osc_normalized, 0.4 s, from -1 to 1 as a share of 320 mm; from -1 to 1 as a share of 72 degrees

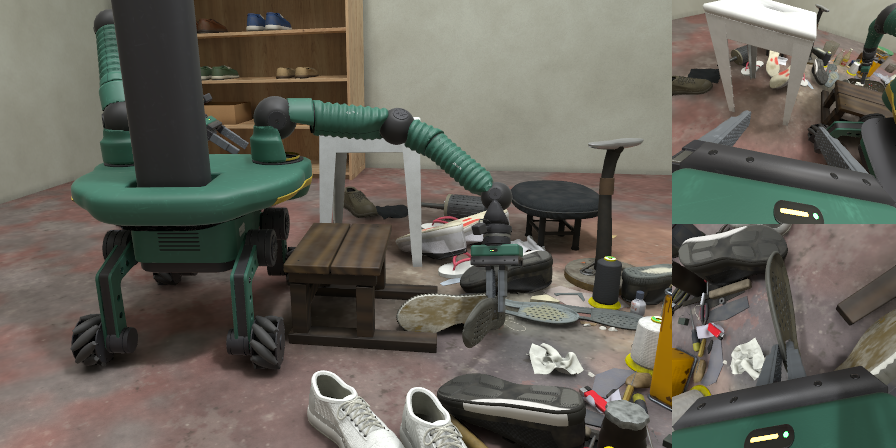R -149 -728 111, -47 4 -88, 42 89 -18, 11. L 448 3 391, 0 -82 -58, -100 1 -1, 110. Base. Camera -1319 -466 687, 95 8 -30, 8 -100 -3

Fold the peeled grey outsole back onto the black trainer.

[0.033, 0.069, 0.005, -0.014, -0.025, -0.221, 0.83, 0.000, 0.000, 0.000, 0.000, 0.000, 0.000, -1.00, 0.000, 0.000, 0.000]
